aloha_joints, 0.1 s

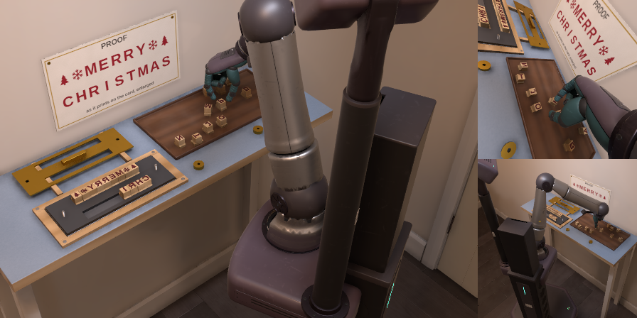R joints 25 20 -39 106 57 64 -109, 378 -287 76, 2 0 -100, 96 29 1, 13, tips 15 27 125, 15 66 126, 6 43 74, -10 40 66, -21 39 59. Torso joints 567. Base. Camera -205 874 1013, 31 -68 -66, -90 -43 2
[0.440, 0.349, -0.686, 1.848, 1.002, 1.124, -1.896, 0.13, 0.015, 0.027, 0.125, 0.015, 0.066, 0.126, 0.006, 0.043, 0.074, -0.010, 0.040, 0.066, -0.021, 0.039, 0.059, 0.567, 0.000, 0.000, 0.000]

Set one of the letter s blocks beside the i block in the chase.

[0.653, 0.568, -0.660, 1.561, 1.006, 1.395, -2.054, 0.13, 0.015, 0.027, 0.125, 0.015, 0.066, 0.126, 0.006, 0.044, 0.074, -0.010, 0.040, 0.066, -0.021, 0.039, 0.060, 0.566, 0.000, 0.000, 0.000]
